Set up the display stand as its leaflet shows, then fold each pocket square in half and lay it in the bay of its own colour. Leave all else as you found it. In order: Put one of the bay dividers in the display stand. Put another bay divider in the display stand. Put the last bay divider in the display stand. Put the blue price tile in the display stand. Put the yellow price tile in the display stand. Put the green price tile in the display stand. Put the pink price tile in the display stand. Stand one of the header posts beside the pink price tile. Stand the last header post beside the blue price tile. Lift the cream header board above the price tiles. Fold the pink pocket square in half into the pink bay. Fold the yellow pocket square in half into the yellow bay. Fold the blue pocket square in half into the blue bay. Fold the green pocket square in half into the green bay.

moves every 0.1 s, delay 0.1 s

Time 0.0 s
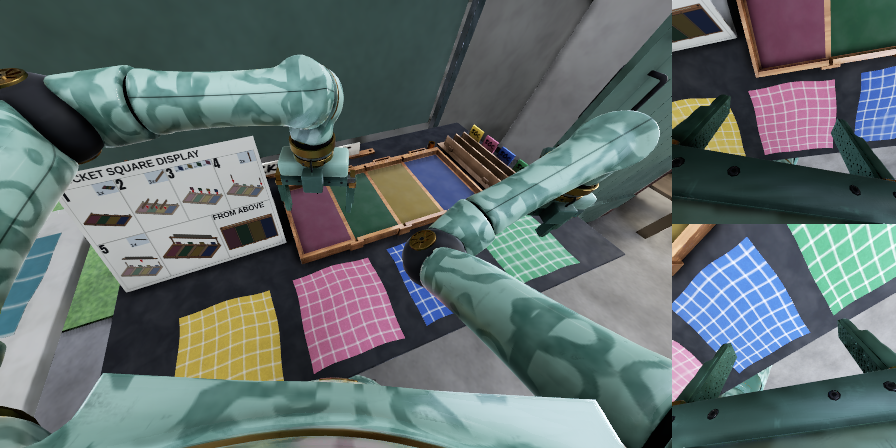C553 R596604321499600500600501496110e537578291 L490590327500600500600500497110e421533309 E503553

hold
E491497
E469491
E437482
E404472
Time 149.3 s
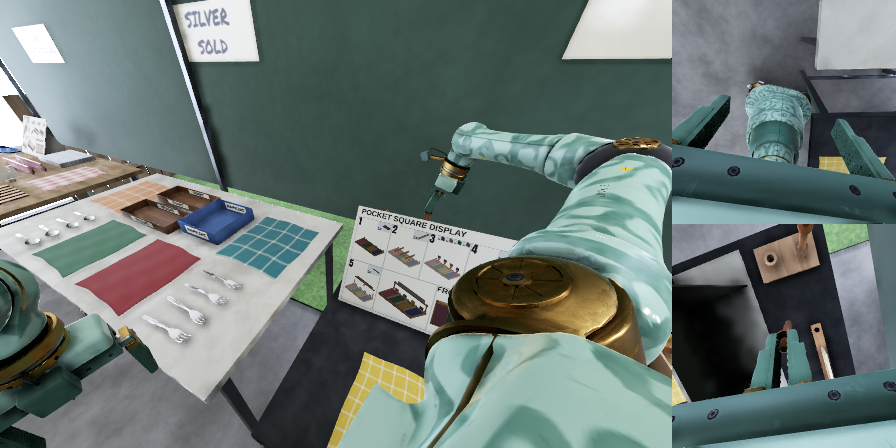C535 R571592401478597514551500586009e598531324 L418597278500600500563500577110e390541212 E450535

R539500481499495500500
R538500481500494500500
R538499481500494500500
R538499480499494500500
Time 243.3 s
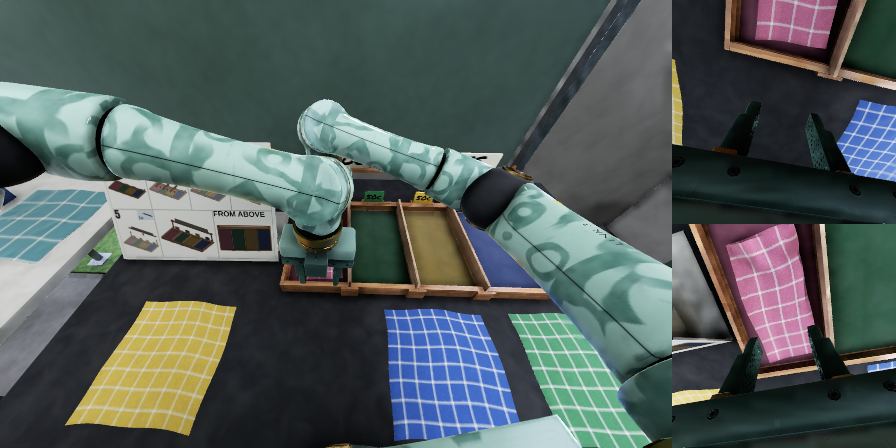C547 R492598344496600501600504496050e558555313 L491598303496600500600504497050e426520294 E492547

R489499471499499498500 L489499471500500498500
R489499472500500498500 L489499472
R490497474500500498500 L490498473499499499500
R494498483 L494499483
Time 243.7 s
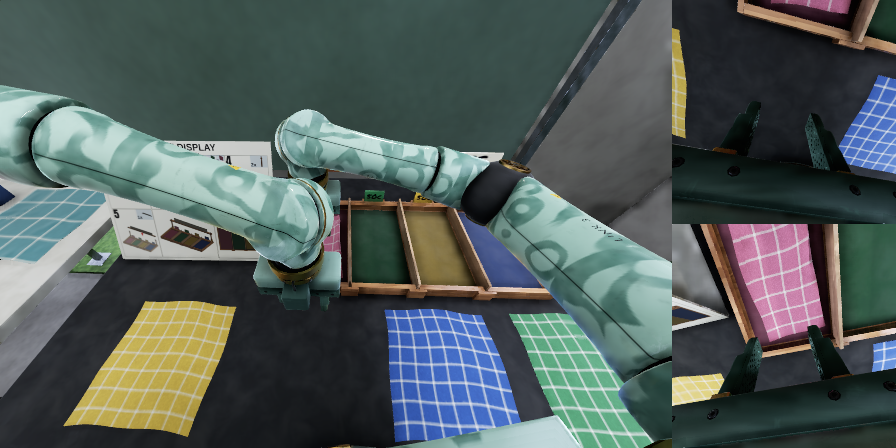C547 R488597333499600501600501497050e557553313 L487597292499600501600501497050e419518291 E492547

R498499494 L498499494499500499500
hold
R500500500
hold
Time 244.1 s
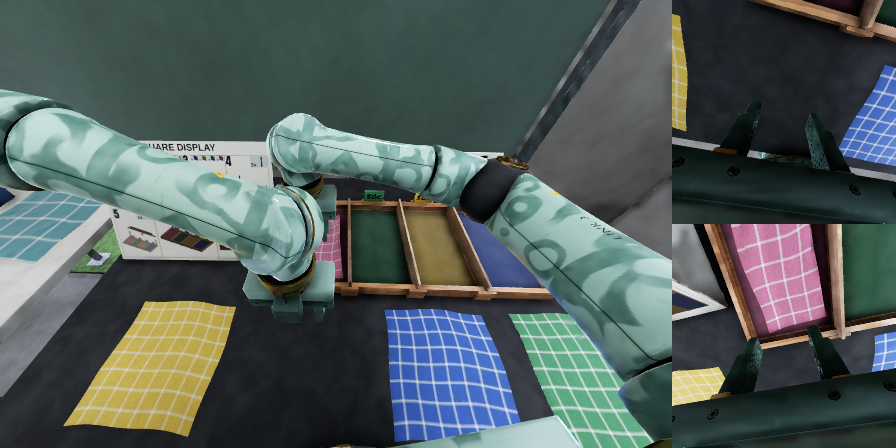C547 R486597328500600500600500497050e556551314 L485597287501600500600499497050e417517290 E492547

B499504500
B498511500
B496519500
B494526500
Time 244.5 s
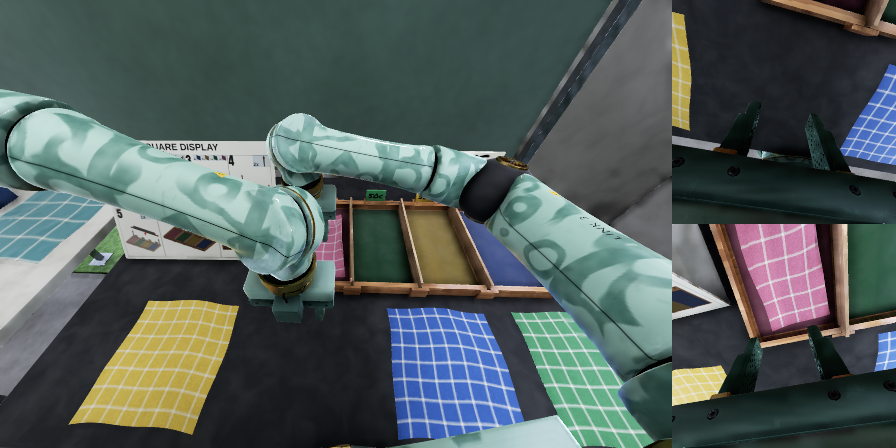C547 R486597328500600500600500497050e556551314 L485597287500600500600500497050e418517291 E492547

B492533499
B491539499
B491544499
L499500500 B490548499
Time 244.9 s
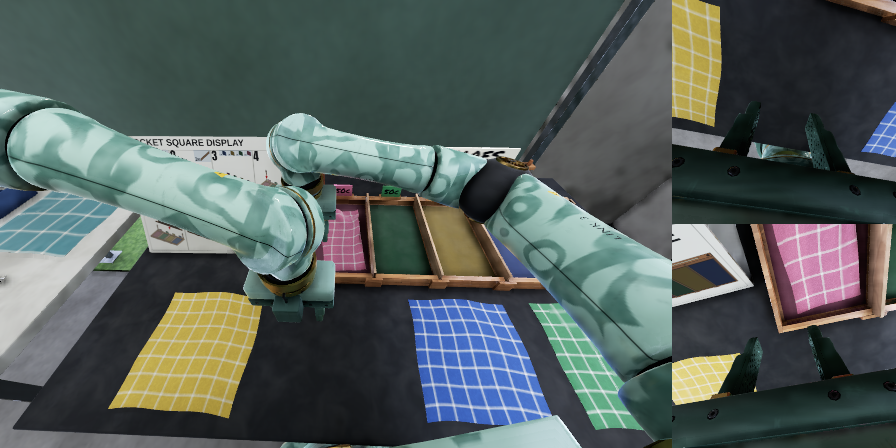C547 R486597328500600500600500497050e555551314 L485597288500600500600500497050e417517291 E492547

B489551499
B488553500
B488553500
B488552499
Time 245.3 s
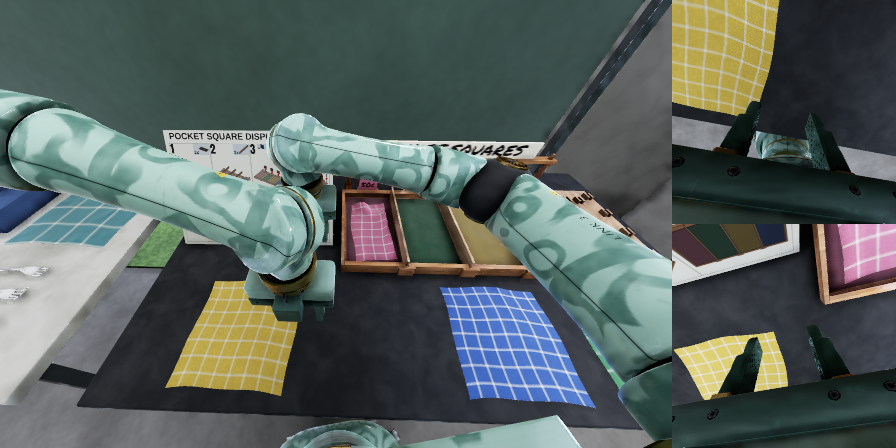C547 R486597328500600500600500497050e559552315 L485597288500600500600500497050e420518292 E492547

B489551499
B489548499
B490544499
B491538500
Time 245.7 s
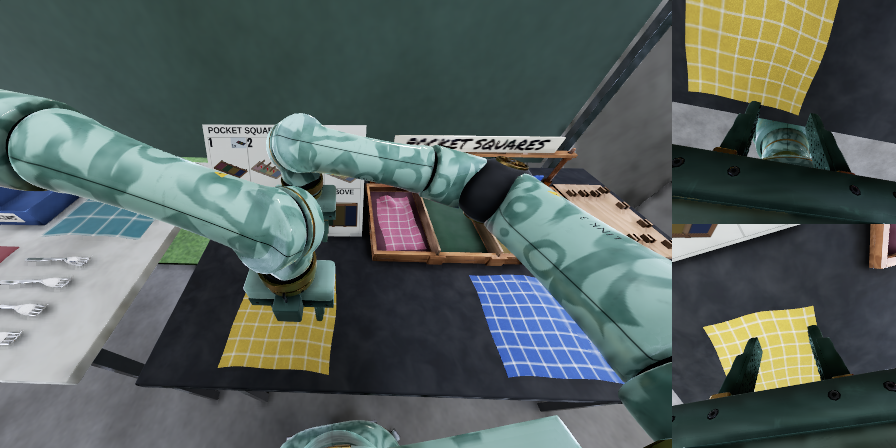C547 R486597328500600500600500497050e558551315 L485597288501600500600499497050e420518292 E492547

B493534500
B494527499
B496519500
B497512500
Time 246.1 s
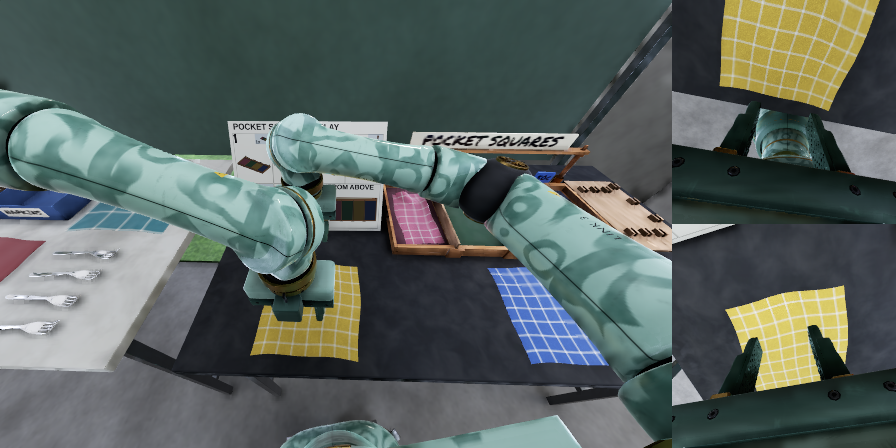C547 R486597328500600500600500497050e557551314 L485597288501600500600499497050e419518291 E492547

hold
hold
hold
hold
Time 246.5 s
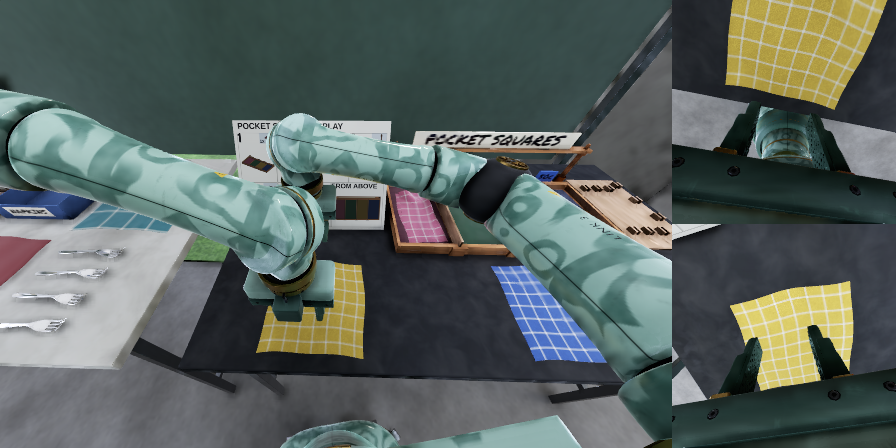C547 R486597328500600500600500497050e556551314 L485597288500600500600500497050e417518291 E492547

hold
R500503499 L500503499
R502508499 L501508499
R503515499500501500500 L501515499500501500500
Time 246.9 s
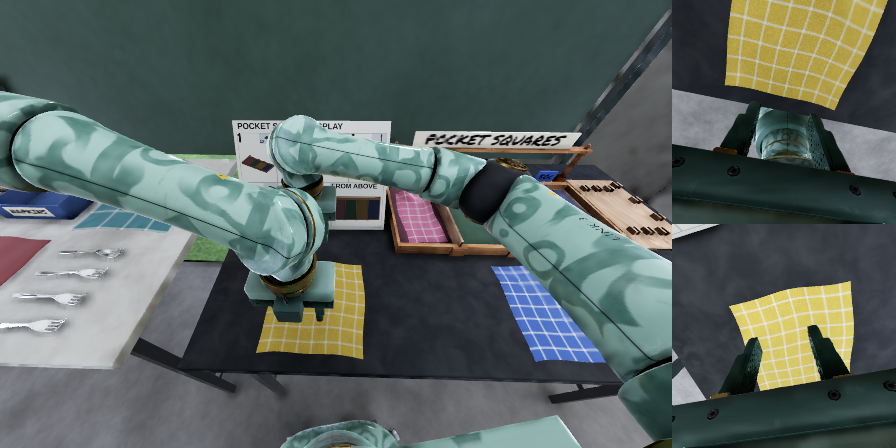C547 R486597328500600500600500497050e556552314 L485597288500600500600500497050e417518291 E492547

R503521499 L501521499
R503523499500501500500 L501524499500502500500
R503524499500502500500 L502524499
R503524499 L502524499501501500500
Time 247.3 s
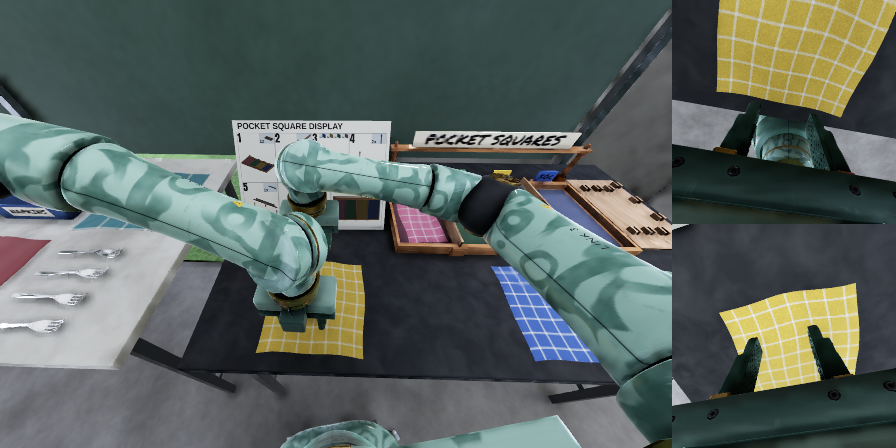C547 R488607328500600500600500496050e557557313 L486607287500600499600500495050e419524293 E492547

R504524499500501500500 L501524499501501500500
R503524499500502500500e503520494 L501524499500502500500
R503524499 L501525499
R502524500 L501524499
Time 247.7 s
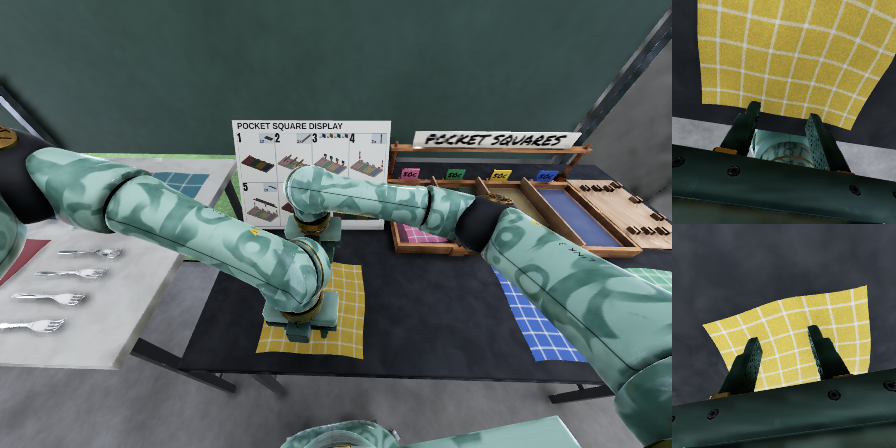C547 R489617328500600500600500493050e558565310 L486617287500600500600500493050e421532295 E492547

R502522500 L501522499
R501517499 L501516499
R500511499 L500510499
L500505500
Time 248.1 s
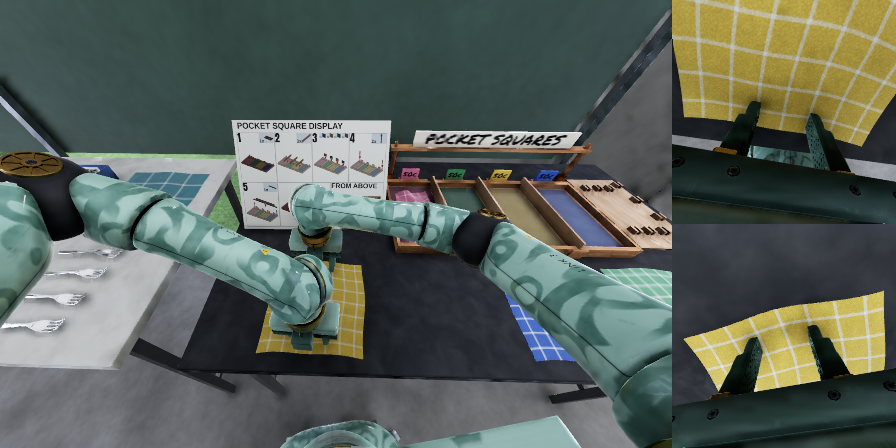C547 R490626328500600500600500493050e559571308 L486626287500600500600500493050e423540295 E492547

hold
hold
hold
R500501500 L500500499
R500502500 L500501499
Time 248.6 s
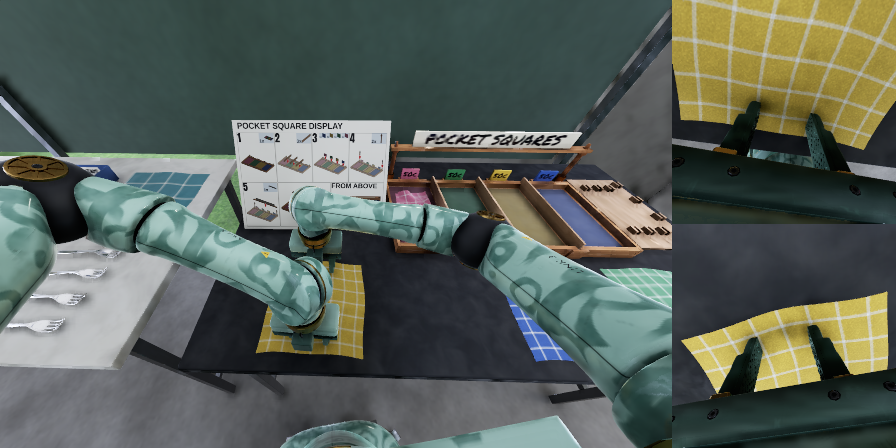C547 R490628328500600500600500493050e558572308 L486628287500600500600500493050e423541295 E492547

R500502499 L500502499
R500502499 L500502500
R500503499 L500502500
R500503500 L500502500
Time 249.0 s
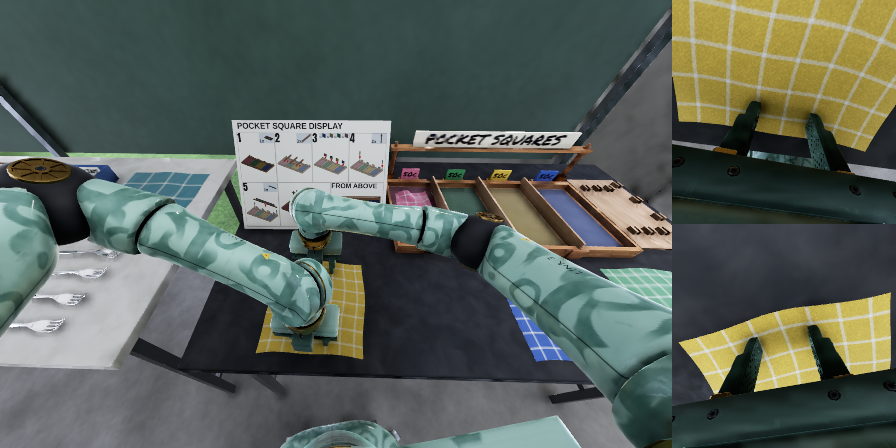C547 R490629328500600500600500493050e558572307 L486629287500600500600500493050e423541295 E492547

R500502500 L500502499
R500502500 L500502499
R500503500
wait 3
R501502500500501500495 L500503499500500500495
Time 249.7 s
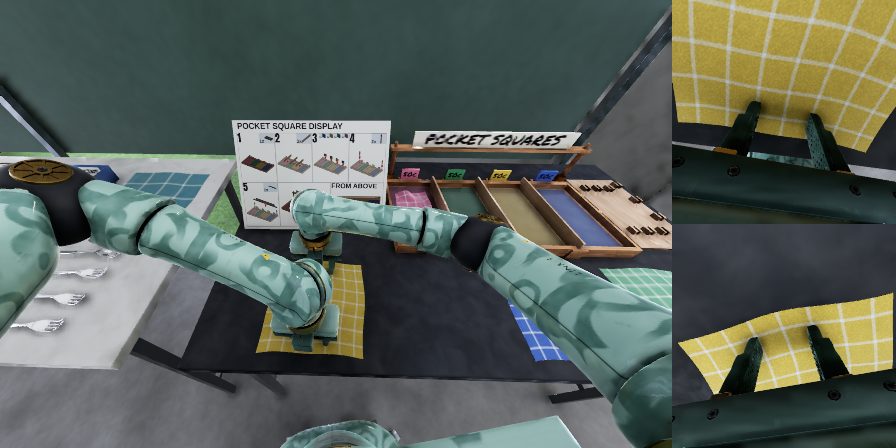C547 R489629328500600500600500493050e558573307 L486629287500600500600500493050e423542296 E492547

L500502499
hold
R500502500
R500502500500500499495 L500502500500500500494
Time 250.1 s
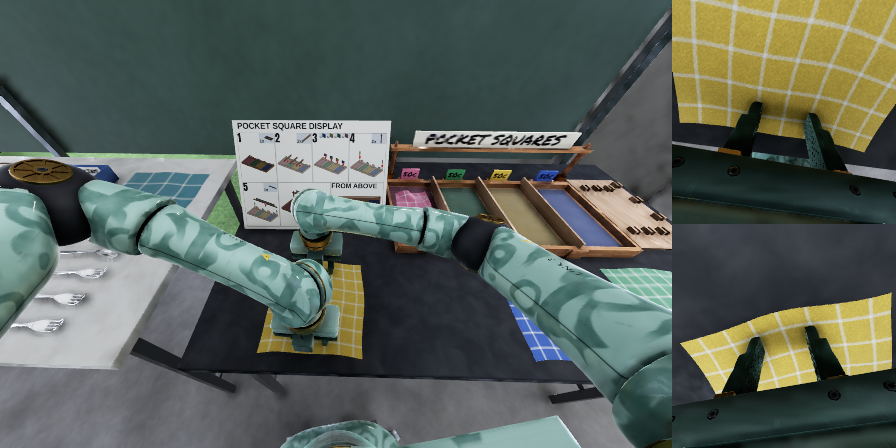C547 R490629328499600500600501492045e559573307 L486629287500600500600500493046e423542296 E492547

hold
R501502500501500499497
R501503500501500500490
R502503500500500500497 L500502500500500500494
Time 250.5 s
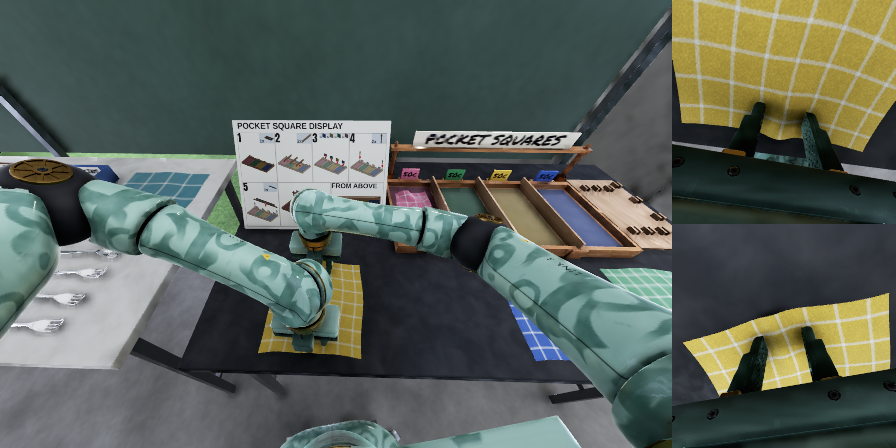C547 R489629328500600500600500492038e558573307 L487629287500600500600500493041e423542296 E492547

hold
hold
R501502500
R501502500500500499496 L500502500500500500495
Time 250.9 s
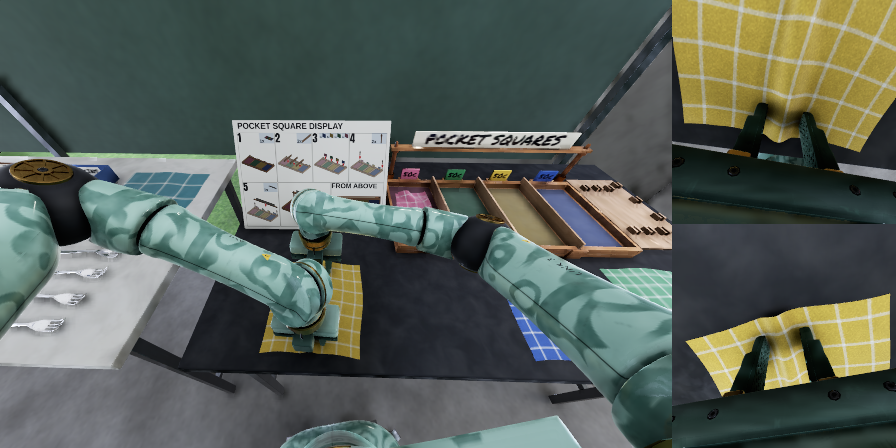C547 R489629328499600500600501492035e559573307 L487629287500600500600500493036e423542296 E492547

hold
R501503500500500499497
hold
R502503500500500500497 L500502500500500500494
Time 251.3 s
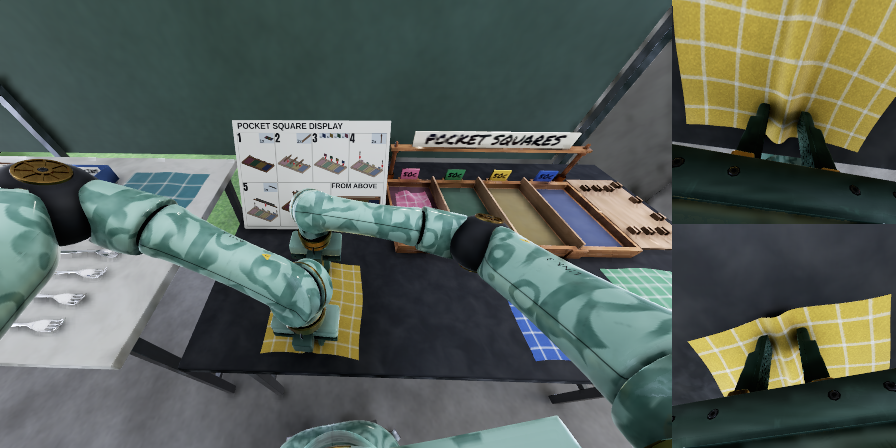C547 R489629328500600500600500492029e558573307 L487629287500600500600500493031e423542296 E492547

R502502500
R502502500500500499497
R501503500500500499490
R501503500500500499496 L499502500500500500494
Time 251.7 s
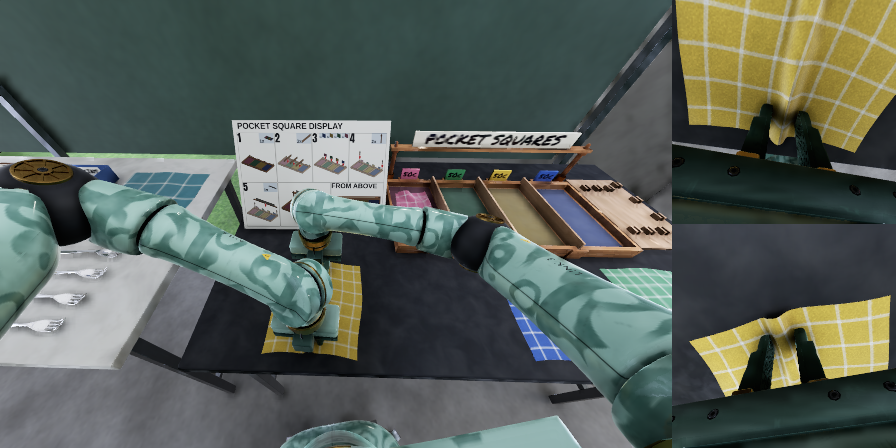C547 R489629328499600500600501492016e559573307 L487629287500600500600500493026e423542296 E492547

hold
hold
R500502501
R500502501501500500496 L500502500500500500494
hold
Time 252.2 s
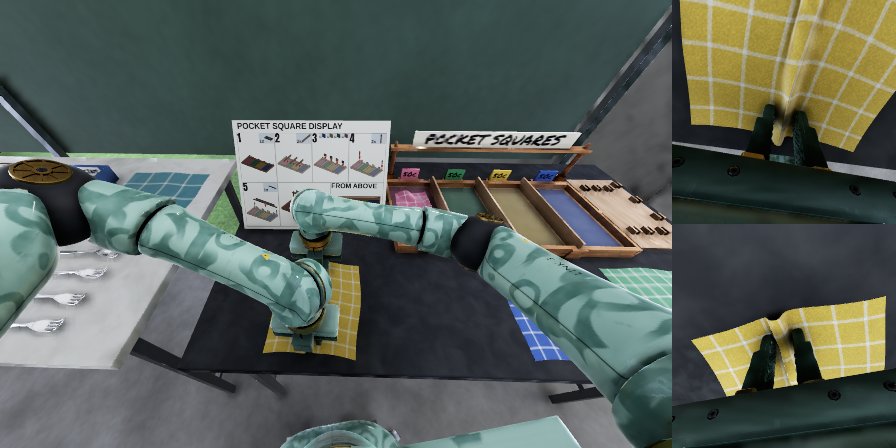C547 R489629328500600499600500492020e558573307 L486629287500600500600500493021e423542296 E492547

R501503500500500499497
hold
R501502500500500500497 L500503500500500500495
hold
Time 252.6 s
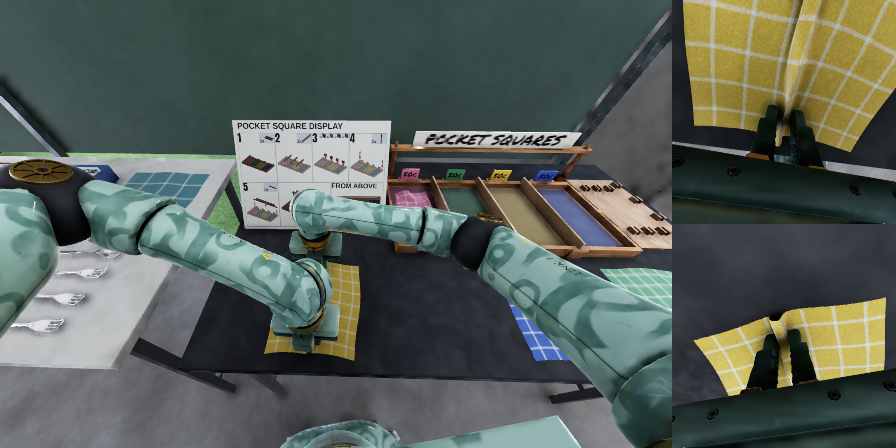C547 R489629328500600500600500492013e558573307 L487629287500600500600500493015e423542296 E492547

R502503500500500499497 L500502499
hold
L500502500500500500496
hold
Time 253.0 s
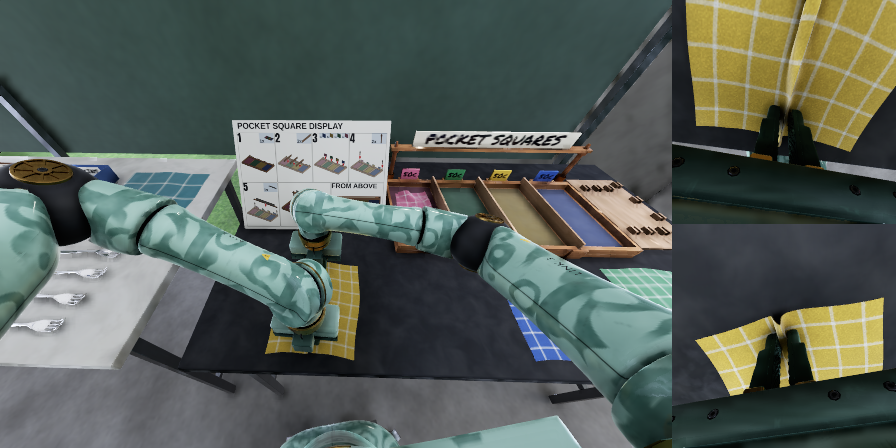C547 R489629328500600500600500492010e558573307 L487629287500600500600500493011e423542296 E492547

R501502500500500500497
hold
R501503500501500499495 L500502500500500500495
hold
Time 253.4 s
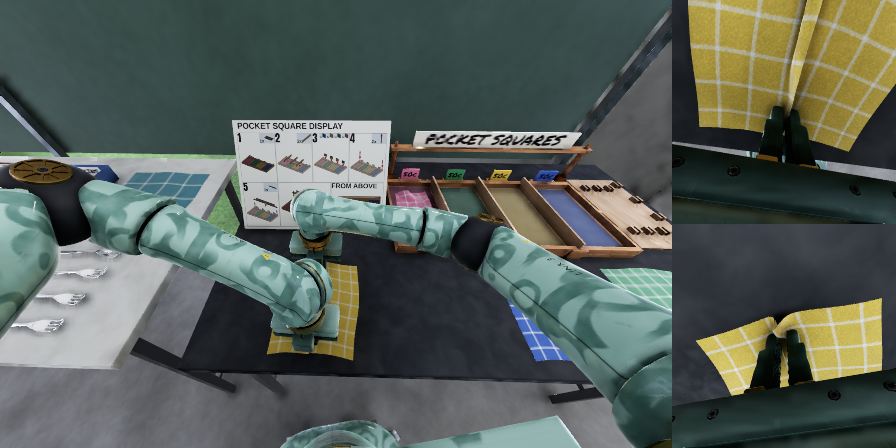C547 R489629328499600500600501492009e559573307 L487629287500600500600500493005e423542296 E492547

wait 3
R502502500
hold
hold
R501501500 L500501500
R501499500 L499499500
R501494500 L499494499
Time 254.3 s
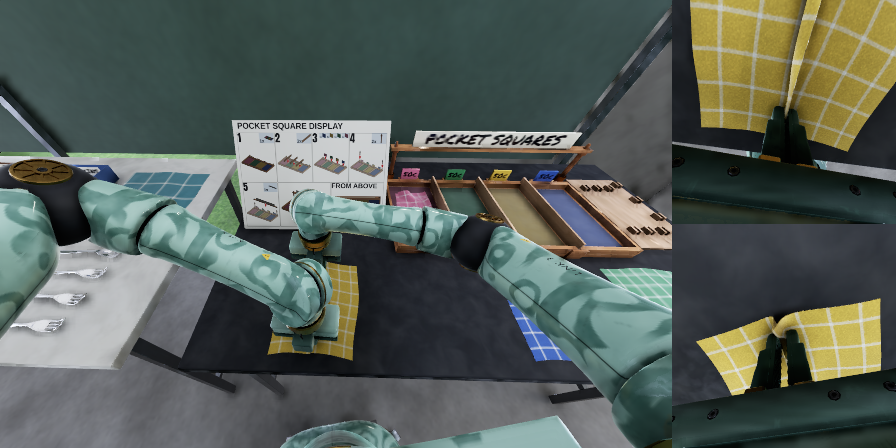C547 R489629328500600500600500492008e558573307 L487629287500600500600500493002e423542296 E492547

R501489500 L500489499
R501485500 L500485499
R500482500 L500482500
R500480500 L500481500
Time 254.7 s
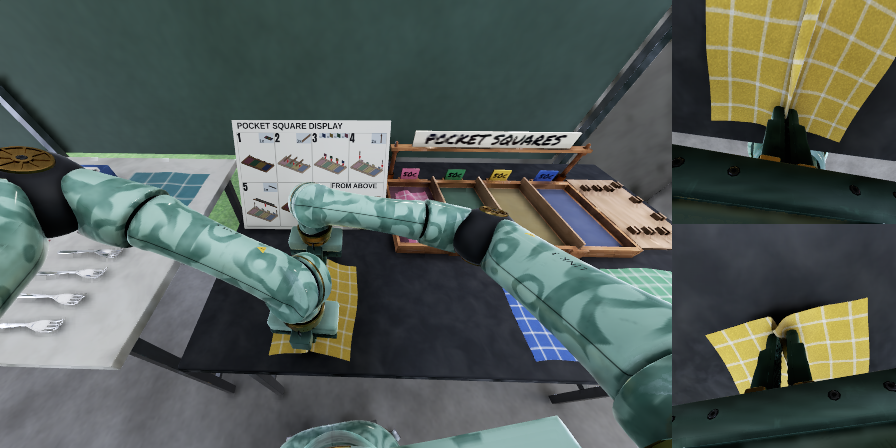C547 R490624328500600501600500492008e559570308 L486624287500600500600500493002e422538295 E492547

R500480500 L500480499
R500480499499500500500 L500480499
R500479499 L500480499
R500479500 L500480500
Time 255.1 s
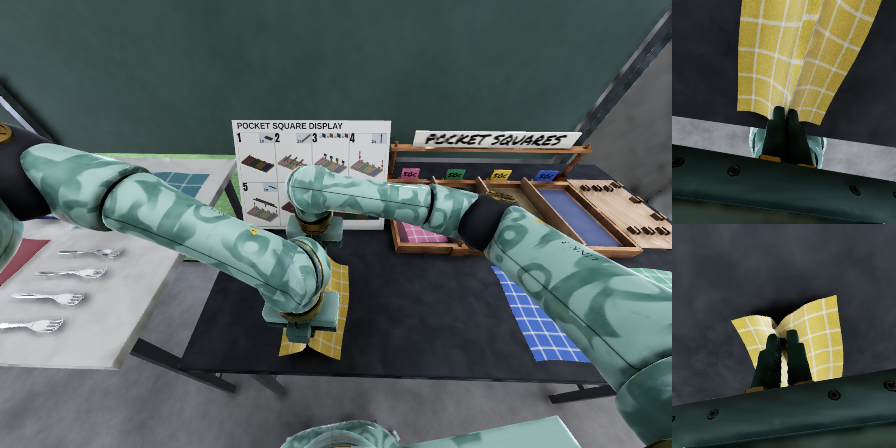C547 R490616328500600500600500492008e559564311 L486616287500600500600500493002e421531295 E492547

R500480500 L500480500
R500480500 L500480500
R500481501 L500480501
R500482503 L500481502
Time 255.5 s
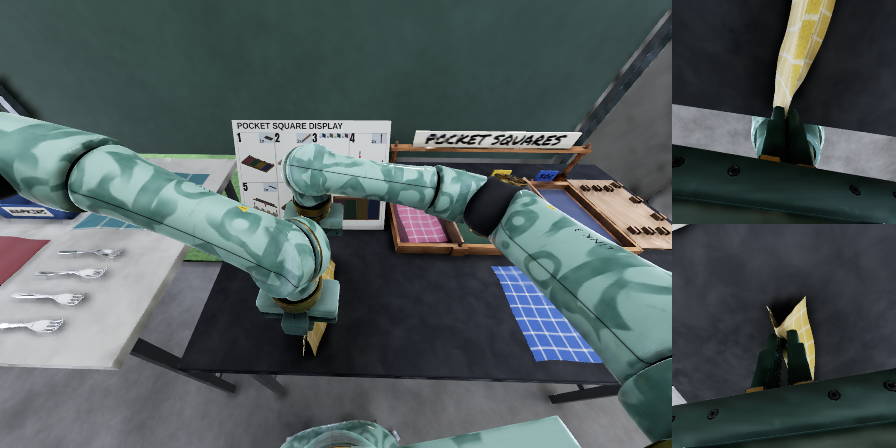C547 R490606328500600500600500492008e559558313 L486606287500600500600500493002e420524293 E492547

R500482505e498490502 L501482504
R500483507e497491501 L501484507
R500484509e497490501 L500484509
R501485511e497490502 L500485511
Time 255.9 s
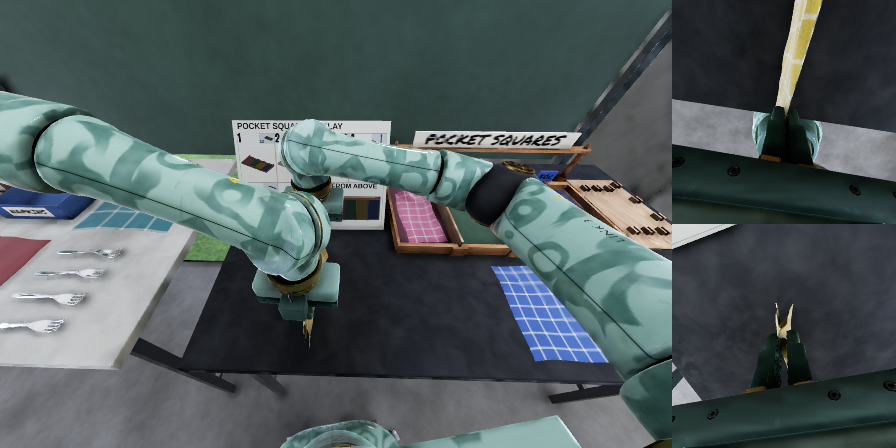C547 R489599331500600499600500492008e559553314 L486599290500600500600500493002e419519292 E492547

R501485512e496491502 L500486512
R500486514 L500487514
R500487514 L501487513
R500490511 L501490511
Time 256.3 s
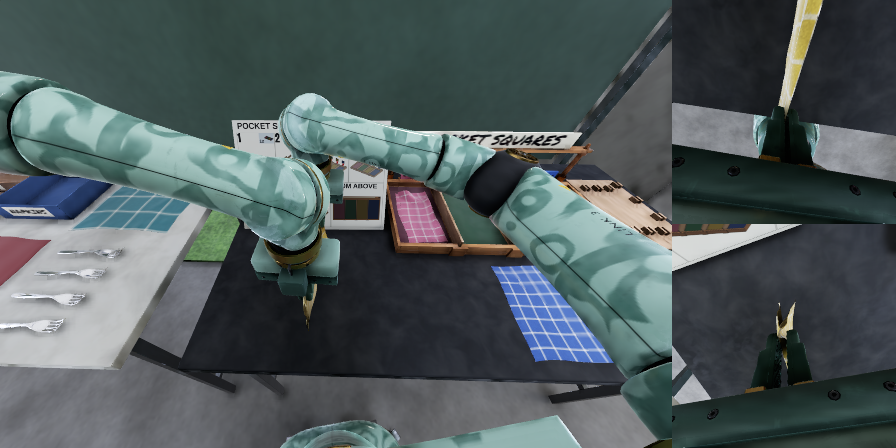C547 R490593336500600499600500492008e557549314 L486593295500600500600500493002e418515290 E492547

R501492509 L501492509
R501494506 L500494506
R500496503 L500496503
L500498501
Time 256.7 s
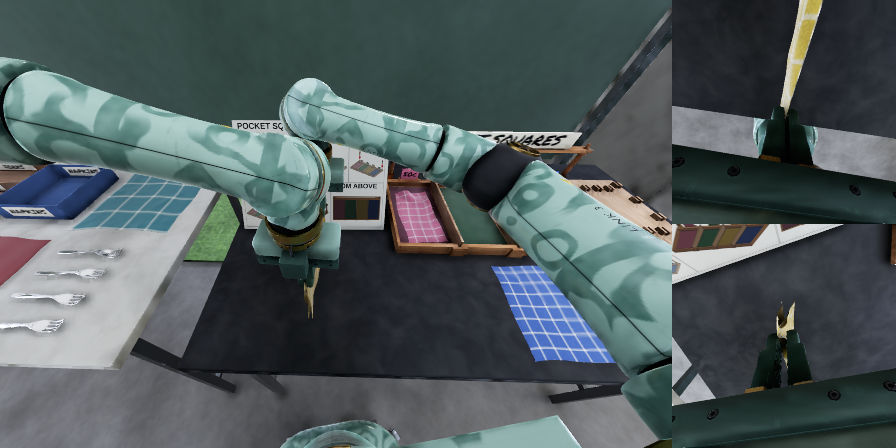C547 R490590340500600499600500492008e556546314 L487589299500600500600500493002e418514290 E492547

R500499500
hold
hold
hold
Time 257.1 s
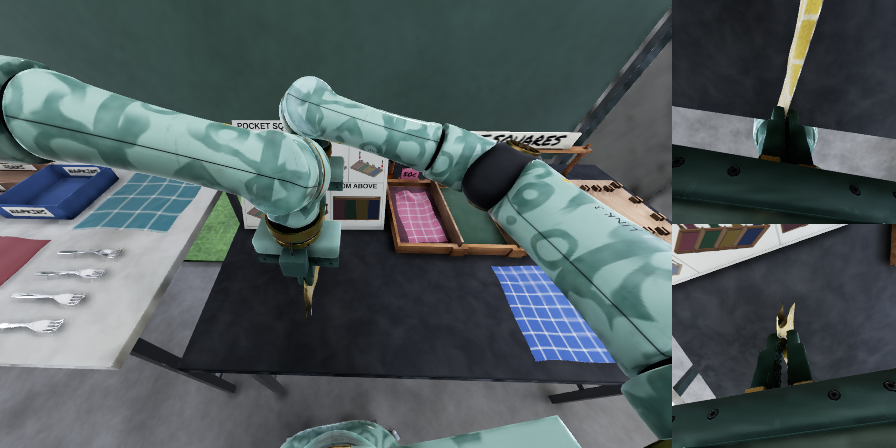C547 R490589340500600500600500492008e556546314 L487589299500600500600500493002e418514290 E492547

hold
hold
hold
hold
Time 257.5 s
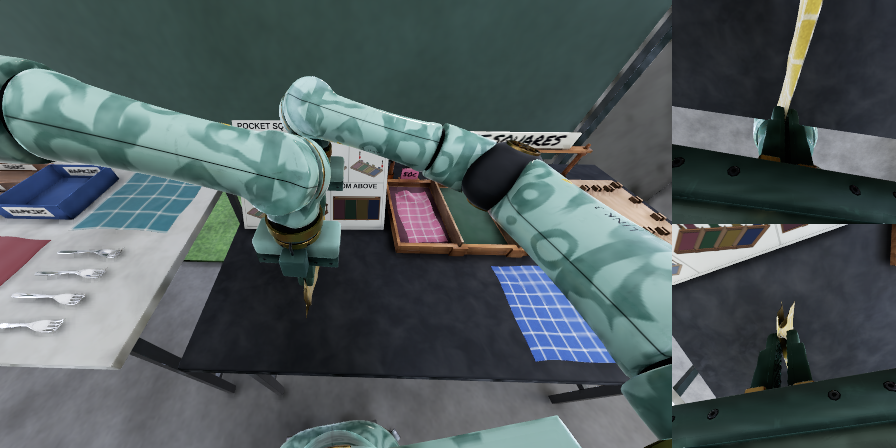C547 R490589340500600500600500492008e556546314 L487589299500600500600500493002e418514290 E492547

hold
B500498500
B500493500
B500486500
B501480500
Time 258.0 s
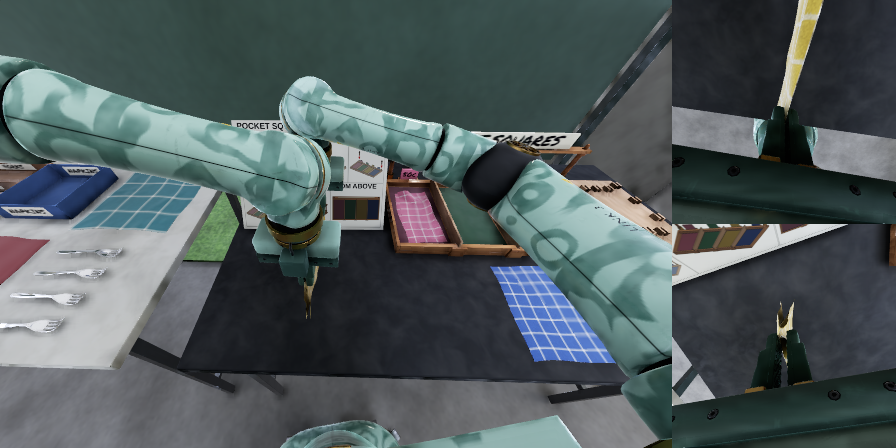C547 R490589340500600500600500492008e557546314 L487589299501600500600499493002e419514290 E492547

L502500500500501501500 B501474500
L501500500 B501469500
B501464501
B501459501
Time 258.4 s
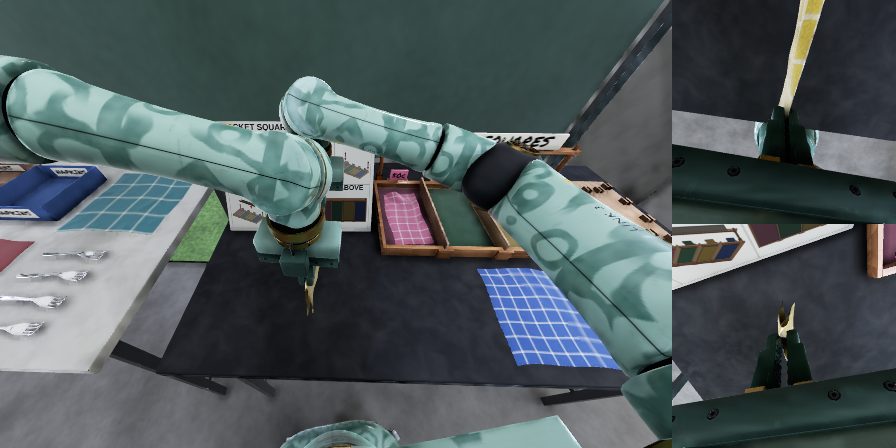C547 R490589340500600500600500492008e556546314 L487589299500600500600500492002e419514290 E492547

B501454500
B501450500
B501447501
B501442501
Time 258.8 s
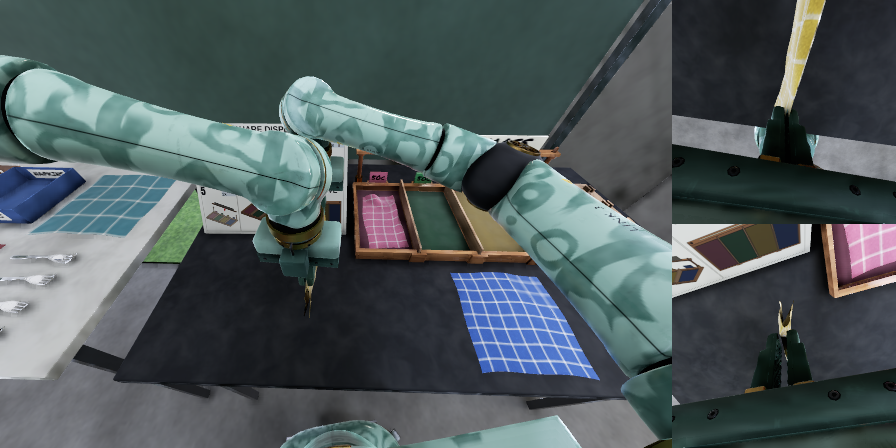C547 R490589340500600500600500492008e556546314 L487589299500600500600500492002e419514290 E492547

B502440501
B502438500
B501436500
B501435501
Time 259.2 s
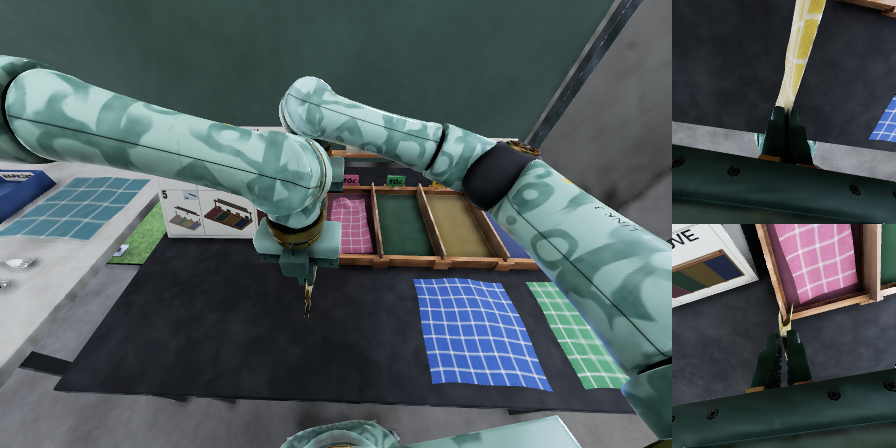C547 R490589340500600500600500492008e556546314 L487589299500600500600500492002e419514290 E492547

B502435501
B502435500
B502434500
B502435501
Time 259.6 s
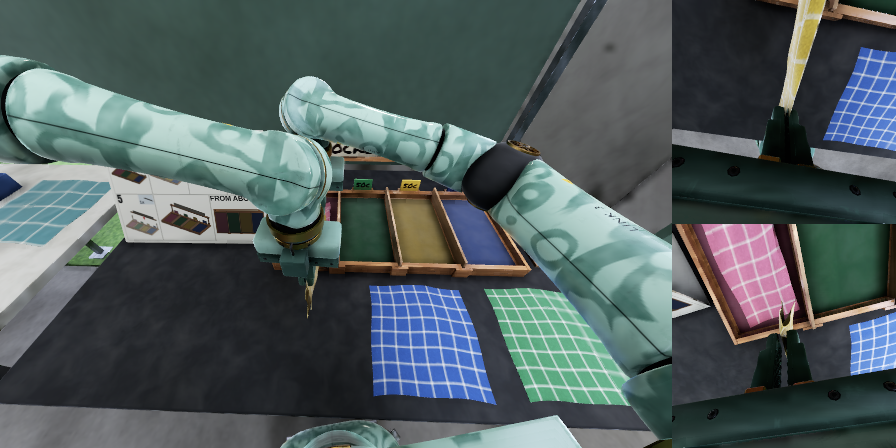C547 R490589340500600500600500492008e556546314 L487589299500600500600500492002e419514290 E492547

B501437501
B501440501
B501442501
B501445500
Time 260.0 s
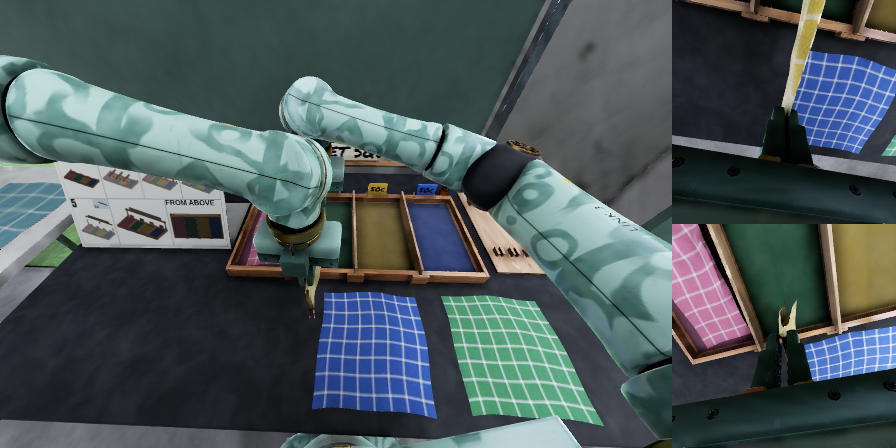C547 R490589340500600499600500492008e559546315 L487589299500600500600500492002e422514290 E492547

B501450500
B502454500
B502458500
R499500500500500499500 B501463501
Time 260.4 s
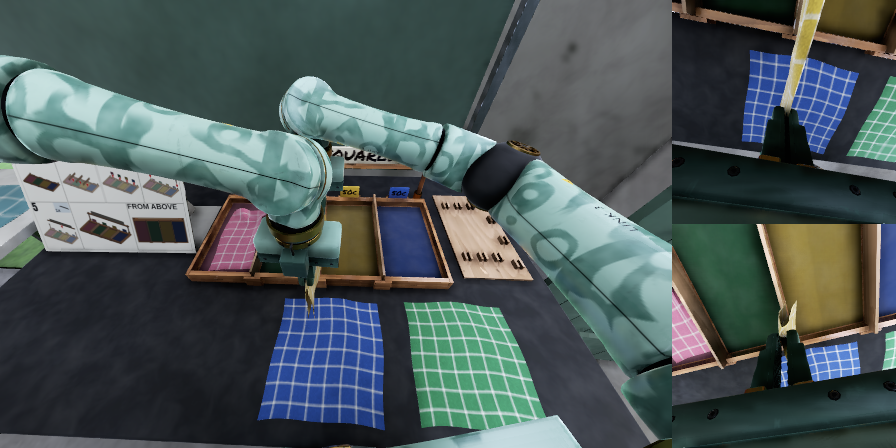C547 R490589340500600500600500492008e555546314 L487589299500600500600500492002e418514290 E492547

B500469501
B500474500
B501480500
B501486500
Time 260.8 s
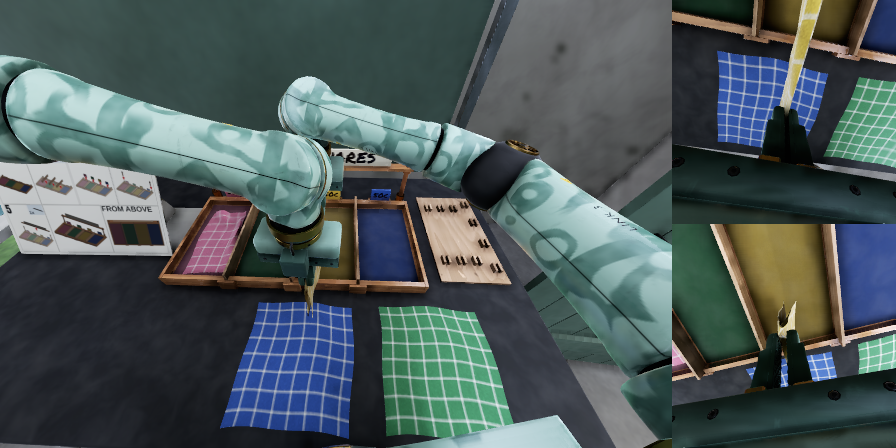C547 R490590340500600499600500492008e556546314 L487589299500600500600500492002e420514290 E492547

B500492500
hold
hold
hold
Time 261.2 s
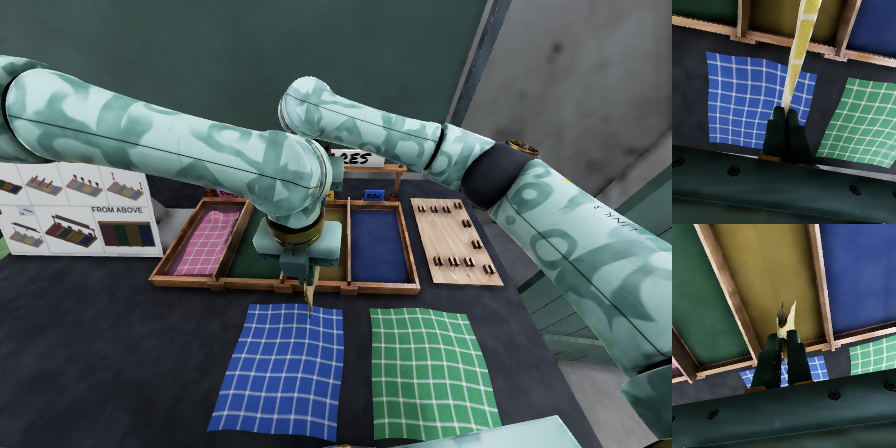C547 R490590340500600499600500492008e555546314 L487589299500600500600500492002e418514290 E492547

hold
hold
hold
hold
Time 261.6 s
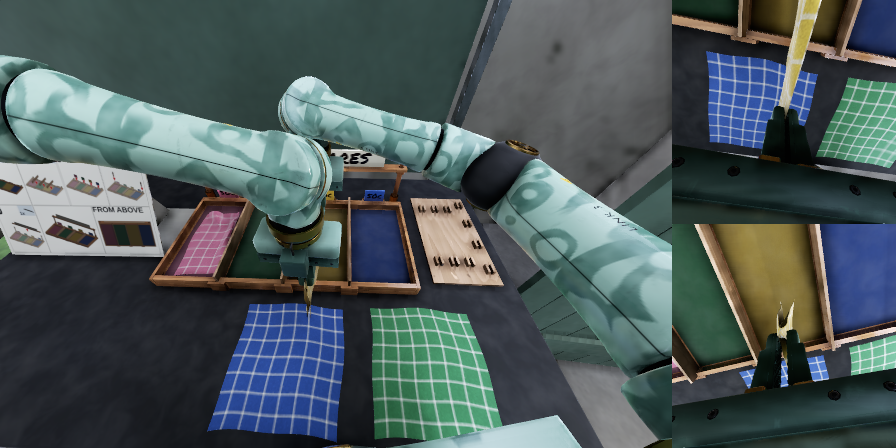C547 R490590340501600499600499492008e555546314 L487589299500600500600500492002e419514290 E492547

hold
R499500503500500501500 L499500503500500501500
R497501507500500502500 L498501507500500502500
R495501513500500504500 L496502513500499504500
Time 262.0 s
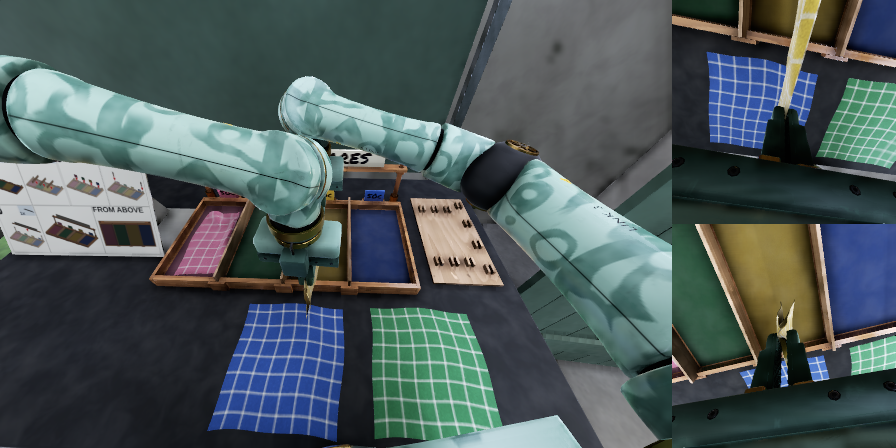C547 R490590341500600499600500492008e555546314 L487589300500600500600500492002e419514290 E492547

R493502519501499505500 L493503519501499505500
R491503522501499506500 L493504522501500506500
R491503523501499507500 L492504523501499507500
R491503524502499507500 L492504524501499507500
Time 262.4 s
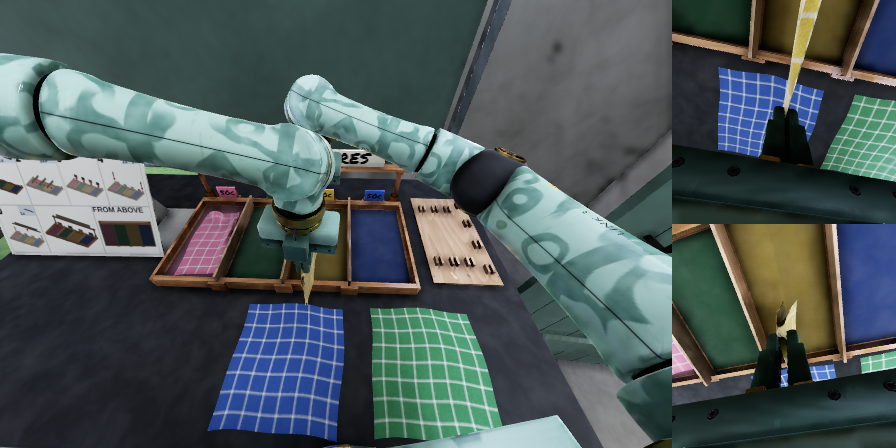C547 R487591349493600499600507493008e552549314 L484591308492600500599508493002e422514291 E492547

R491503524502500507500 L492503524501499507500
R490503523501500507500 L492504523501499507500
R490503523501499507500 L492505523501500506500
R490506521501499508500 L492508521501500507500
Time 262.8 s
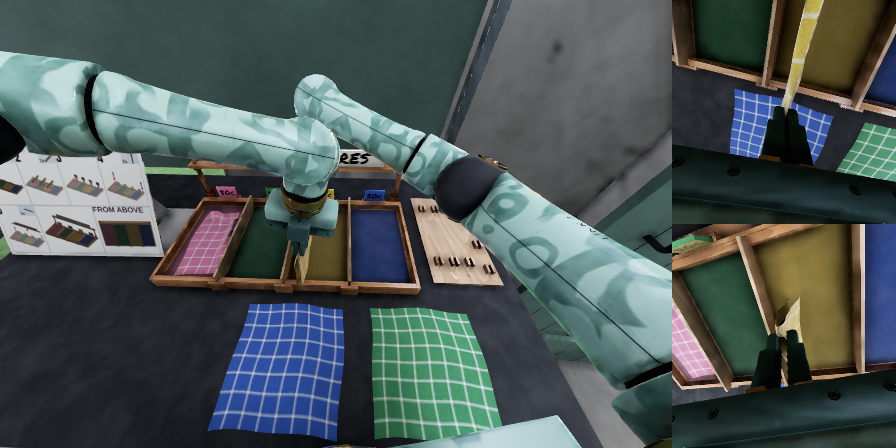C547 R482593359483598500598517494008e546550313 L480593318482598500598518495002e427516293 E492547

R490510519501500508500 L491510518501499507500
R490513515502500508500 L491513514501500507500
R490514511502500507500 L491515511501500507500
R493511507501500505500 L493512507501500506500
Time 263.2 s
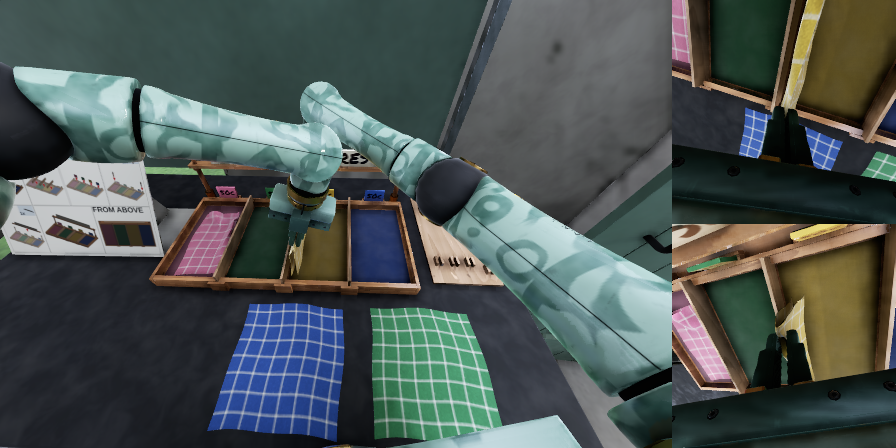C547 R479596367473596501596527495008e539551311 L477596326473596501596527495002e432519294 E492547

R495508504500500504500 L496507504501500504500
R497504502 L498504501
R499502500 L499502500
R500502499 L500503499
